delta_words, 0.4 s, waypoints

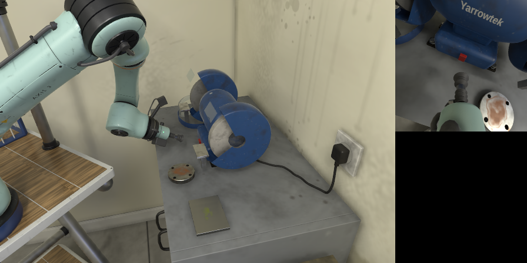R -79 479 748, 78 55 31, 57 -40 -72, 40. Camera 542, -3 52 85, 100 6 0

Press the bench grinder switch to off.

R left 1 down 4 away 4 tipaway 0
